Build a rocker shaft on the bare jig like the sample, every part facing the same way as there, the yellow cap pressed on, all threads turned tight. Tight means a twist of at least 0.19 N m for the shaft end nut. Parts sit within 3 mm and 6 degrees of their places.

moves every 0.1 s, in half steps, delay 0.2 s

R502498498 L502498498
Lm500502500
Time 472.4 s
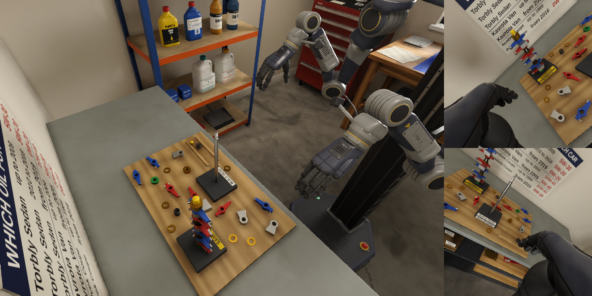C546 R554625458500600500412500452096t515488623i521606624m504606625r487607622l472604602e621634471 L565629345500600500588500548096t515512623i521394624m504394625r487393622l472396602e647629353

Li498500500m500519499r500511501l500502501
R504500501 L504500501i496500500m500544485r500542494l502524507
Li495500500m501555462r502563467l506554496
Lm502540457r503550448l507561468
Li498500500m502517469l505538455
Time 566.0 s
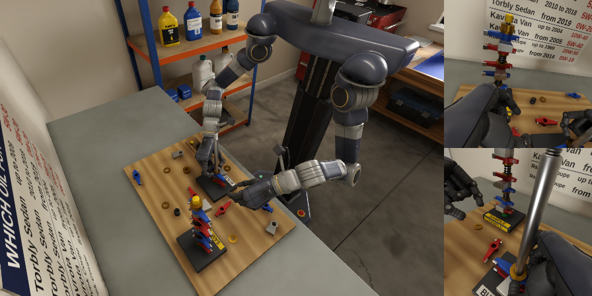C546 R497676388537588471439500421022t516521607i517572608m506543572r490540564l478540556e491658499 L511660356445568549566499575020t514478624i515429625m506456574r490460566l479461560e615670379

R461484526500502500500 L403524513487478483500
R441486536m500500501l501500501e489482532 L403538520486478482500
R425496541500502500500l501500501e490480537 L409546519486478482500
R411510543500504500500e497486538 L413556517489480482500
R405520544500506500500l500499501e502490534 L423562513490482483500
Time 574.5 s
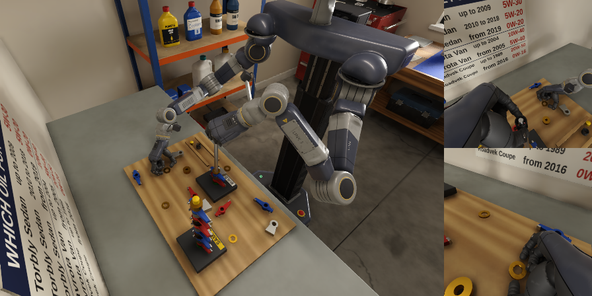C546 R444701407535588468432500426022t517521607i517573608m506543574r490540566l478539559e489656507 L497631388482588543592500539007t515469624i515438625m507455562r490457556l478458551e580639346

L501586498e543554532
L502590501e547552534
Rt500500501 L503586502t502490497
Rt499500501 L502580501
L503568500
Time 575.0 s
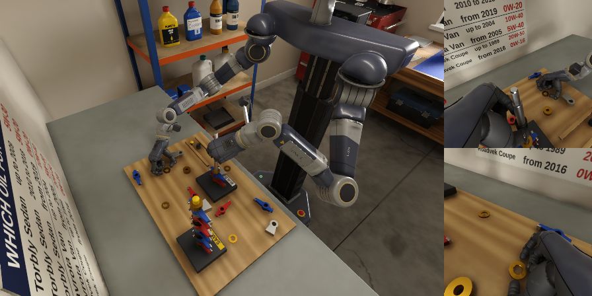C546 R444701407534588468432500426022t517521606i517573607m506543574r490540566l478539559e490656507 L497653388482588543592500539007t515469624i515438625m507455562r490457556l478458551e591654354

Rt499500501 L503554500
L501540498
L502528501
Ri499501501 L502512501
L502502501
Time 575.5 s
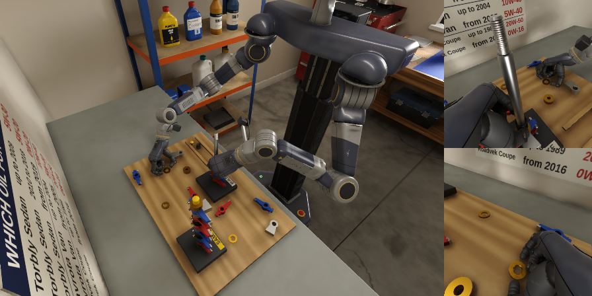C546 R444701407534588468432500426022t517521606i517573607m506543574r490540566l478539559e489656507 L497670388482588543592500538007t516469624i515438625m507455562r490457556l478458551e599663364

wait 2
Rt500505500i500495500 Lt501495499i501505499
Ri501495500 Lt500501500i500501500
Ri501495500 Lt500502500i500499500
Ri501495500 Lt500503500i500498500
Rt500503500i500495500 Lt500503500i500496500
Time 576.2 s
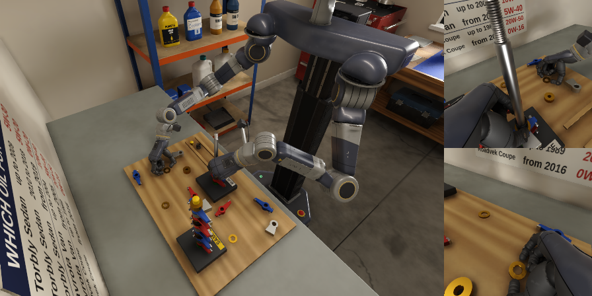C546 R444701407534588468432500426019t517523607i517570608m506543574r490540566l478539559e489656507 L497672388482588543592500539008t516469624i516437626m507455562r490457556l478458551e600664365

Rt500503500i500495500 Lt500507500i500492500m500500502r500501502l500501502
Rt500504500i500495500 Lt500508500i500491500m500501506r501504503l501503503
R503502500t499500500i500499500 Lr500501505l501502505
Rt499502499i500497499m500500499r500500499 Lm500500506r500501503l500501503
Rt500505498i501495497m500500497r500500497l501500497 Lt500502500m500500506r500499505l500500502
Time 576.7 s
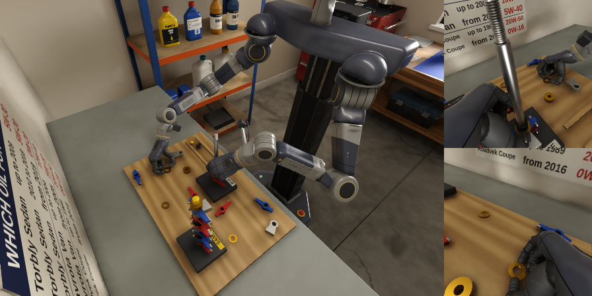C546 R444701407534588468432500426014t518525607i518564608m506543574r490540566l478539559e489656507 L497672388482588543592500539021t516478624i515428626m507456566r490460558l478461553e600664365

Ll500500502
Rt500506498i501493497m500500497r500500497 Lm500501503r500499503
R503500500m500500497r500500497l501501498 L502494501r500500502l501500502
R503494500m500500497l501501498e493492502 L503486500m500500501l501500502
R503486500m500500497r500500497l500501498 L506480495
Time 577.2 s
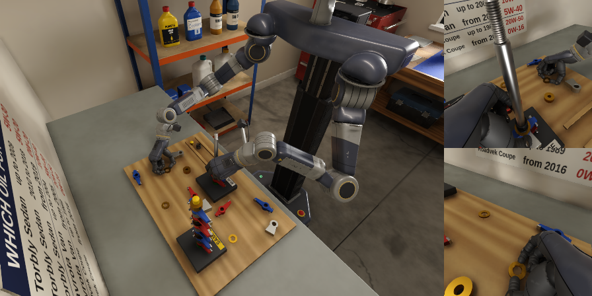C546 R444701407534588468432500426013t518526607i518565608m506543571r490540563l479539556e489656507 L497672388482588543592500539024t515480624i516426626m507456573r490459564l478461557e600664365

R503480500t499504498i501494498m500500497r500500497l500500498 L513480485498496499500r500501501l500500501e502488484
R504472501t499502498i501495498m500500497l500500498 L528482476494490498500
R507462500i501496498m500501498r500501499l500501499 L545488469489482494500
R515450496m500501500l500501500 L555496469488476493500
R529436491m500500502r500501501l500500501 L561504471486472492500
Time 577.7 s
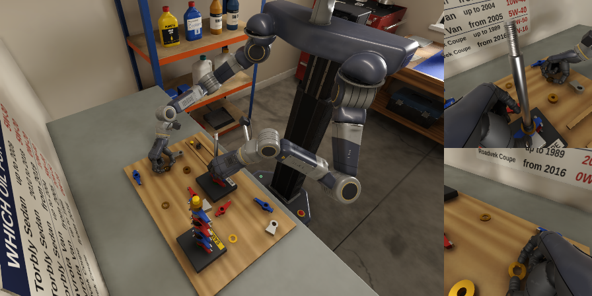C546 R445696407534588468432500426013t517526607i518565608m506544565r490540559l479540553e488654508 L501667384481590539590500543024t515481624i516426626m507456574r490460566l479461559e602663363

R542424487500498500500e484480508 L562512474484472491500e532514524
R556416482500496500500 L559516477484472488500
R564412480500496500500i501495498 L558518478485470487500
R565412479500496500500t500503499i501494498 L557518480487470488500
R565412479500496500500t500503498m500500499r499501499l500501499e470468487 L556520482488470486500
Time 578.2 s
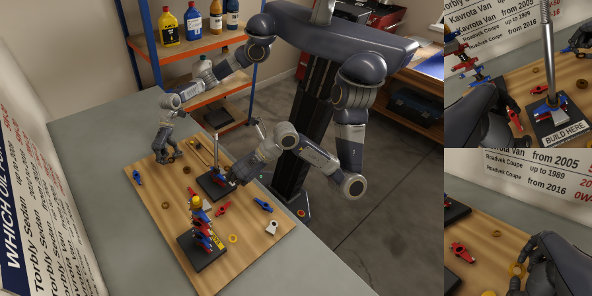C546 R453679404535588469433500425013t517527607i518565608m506544567r490541560l479540554e485650510 L516669377480595523577500563024t515481624i516426626m507456574r490460566l479461559e610666369

R565410479501496498500t500504498i501493497m500501498r499501498e466462482 L556522482488472486500
R563410479501496498500m500500497l500501498e463458475 L556524482489472484500
R558408478498494499500m500500497r500501498e463454470 L557526480489470484500
R553406479m500501498r500501498e462450464 L558528478489472484500
R550402480500496500500t500505497l500500499e462442457 L558530478492474484500
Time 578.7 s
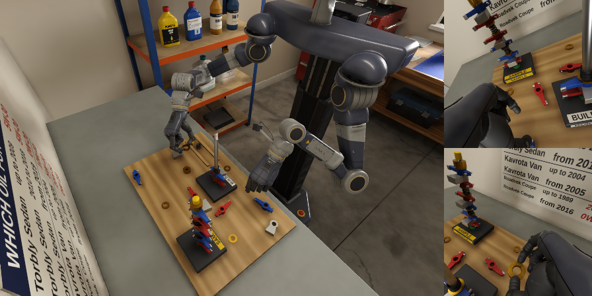C546 R473652398536588470436500423013t518527607i518565609m506544565r490542558l478541552e475639505 L533676370489599507554500584024t515481624i516426626m507456574r490460566l479461559e617669378

R551410478e466442455 L554530480495478486500
R552424476500496500500e473448453 L543524485497484490500
R548446476e481460459 L530516490
R541470478t500503498 L512506497500498497500
R530488487i501494497
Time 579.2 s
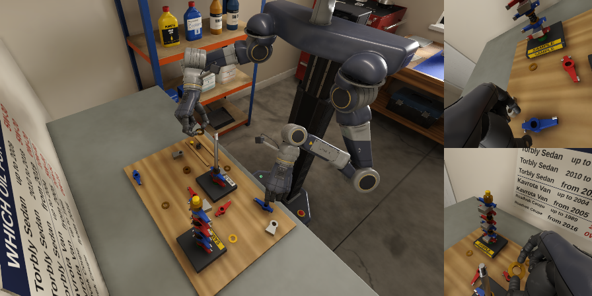C546 R486629392537589471439500421013t518527607i518565609m506545563r490543556l478542551e467624492 L547683365500600500536500593024t515481624i516426626m507456574r490460566l479461559e627666376

R514496495t499501498i500496498m500499501r500500501l501500501 L500500503
Rm500499502r500499502l501499502
R500500503i500495498m500499503r500499503
Rm500500503l501499502
hold
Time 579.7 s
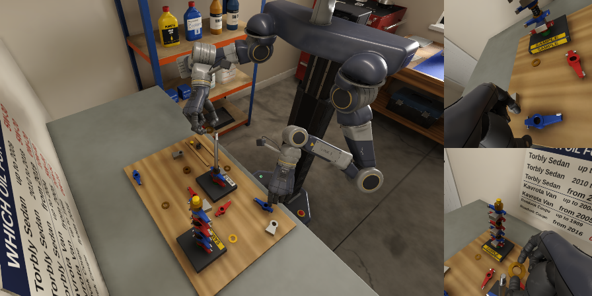C546 R491627389537588471439500421013t518526607i517565609m506544564r490543557l478541552e467623489 L547684365501600500536500593024t515481624i516426626m507456574r490460566l479461559e626666376

hold
hold
R500500503
hold
hold
hold
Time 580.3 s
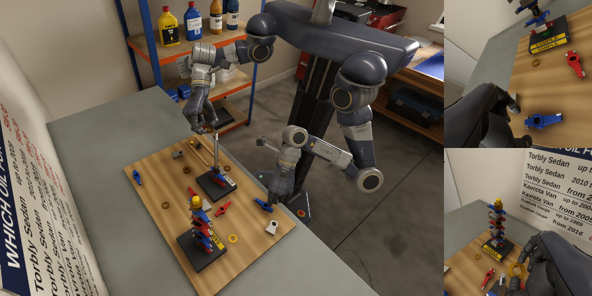C546 R491627390537588471439500421013t518526606i517565609m506544567r490542559l479540554e467623490 L547684365501600500536500593024t515481624i516426626m507456574r490460566l479461559e626666376

R516498499
R530498497
R532500497
R524502498
R514506501
R506510502
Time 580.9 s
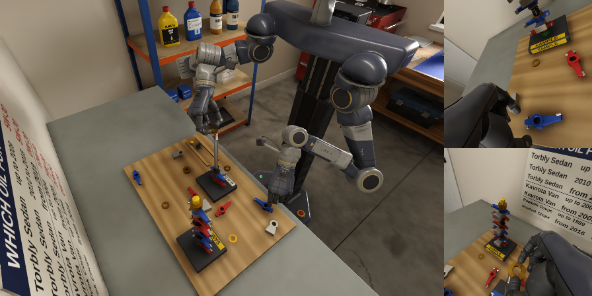C546 R495627389537588471439500421013t518526606i517565609m506544567r490542559l479540554e467623487 L547684365501600500536500593024t515481624i516426626m507456574r490460566l479461559e626666376

R502518501
R500524500
R502524501
R500520503
R502516501
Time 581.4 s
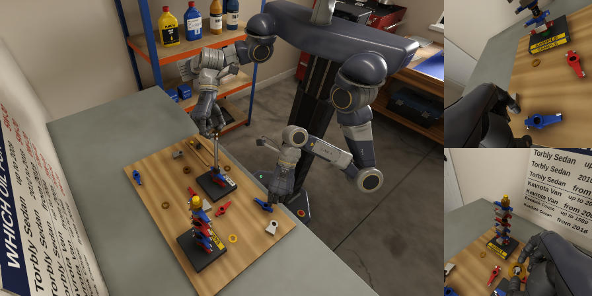C546 R497631389537588471439500421013t518526606i517565609m506544567r490542559l479540554e468626488 L547684365501600500536500593024t515481624i516426626m507456574r490460566l479461559e626666376

R502510501
hold
hold
hold
R502502501
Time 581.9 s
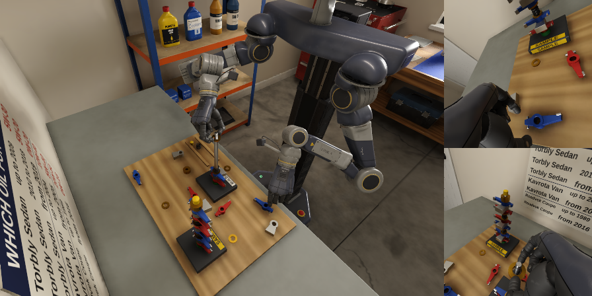C546 R497635389537588471439500421013t518526606i517565609m506544567r490542559l479540554e469629489 L547684365501600500536500593024t515481624i516426626m507456574r490460566l479461559e626666376

Re499496502
R502504501
R502504501
R502504501
hold
R503502502
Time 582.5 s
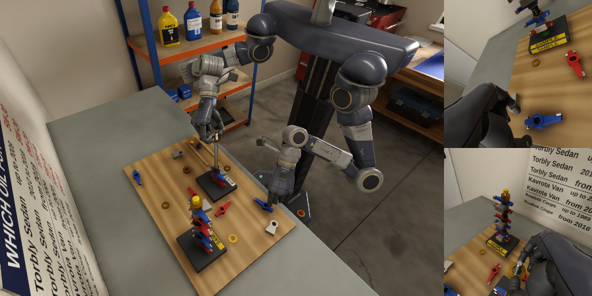C546 R497636389537588471439500421013t518526606i517565609m506544567r490542559l479540554e469629489 L547684365501600500536500593024t515481624i516426626m507456574r490460566l479461559e626666376

hold
hold
R502498501
R502500501 L499504502499498502500
R502514501 L486524499499490502500
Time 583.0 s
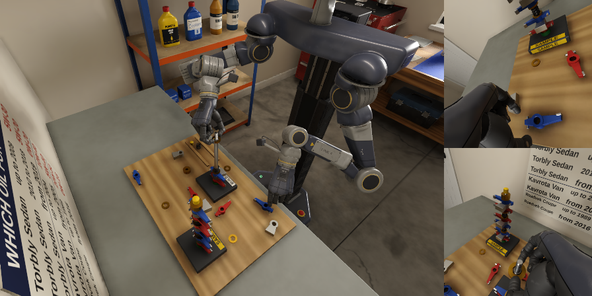C546 R497637389537588471439500421013t517526606i517565609m506544567r490542559l479540554e469629490 L547684365501600500536500593024t515481624i516426626m507456574r490460566l479461559e626666376

R502530501 L472544497500484500500
R500550503 L480546497500488500500
R500568503e521540523 L494538501
R502584501e525546526 L502528501
R502592501e533552527 L503518500
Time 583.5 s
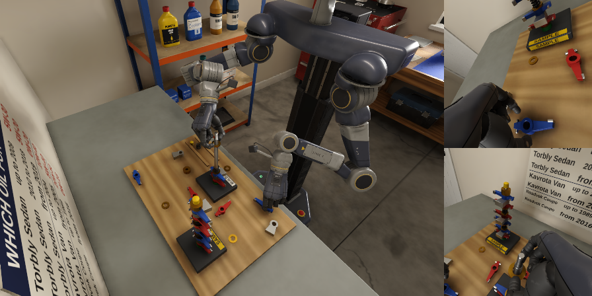C546 R497645389537588471439500421013t517526606i517565609m506544567r490542560l479540554e472636493 L543692364500600500528500596024t515481624i516426626m507456574r490460566l479461559e624668378

R502586501e533548522 L503508500
R502572501t500502500i501494497e529538519
R502554501t500501500i501495498e520526513
R502536501
R502518501l500500501
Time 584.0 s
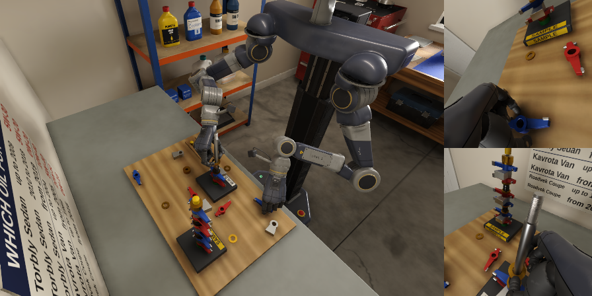C546 R497666389537588471439500421013t517526607i517564608m506544567r490542560l479540554e479646498 L543696364500600500528500596024t515481624i516426626m507456574r490460566l479461559e625667377

Ri501496498
hold
hold
Ri500498499 Lt500496500i500506499
Rt499500500i499500500
Rt500498500i500502500 Lt499496500i499505500
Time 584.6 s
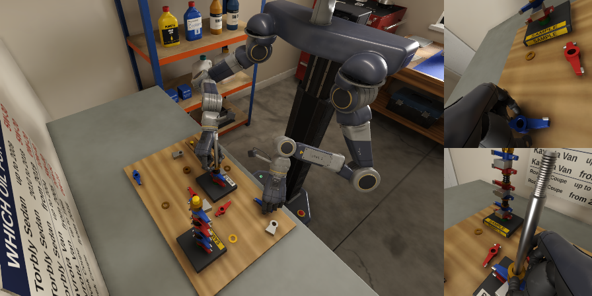C546 R497671389537588471439500421013t518526607i518564608m506544567r490542560l478540554e481648499 L543696364500600500528500596024t515481624i516426626m507456574r490460566l479461559e625667377

Rt500496500i500503500 Lt499497500i499503500
Rt500495500i500507500m500500501r500500501 Lt500497500i500504500
Rt499496500i499507500m500499504r500500502l500500502 Lt500497500i500505500
Rt499498499m500499505r500500503 Lt500496500
Rm500500505l500500503 Li500504500
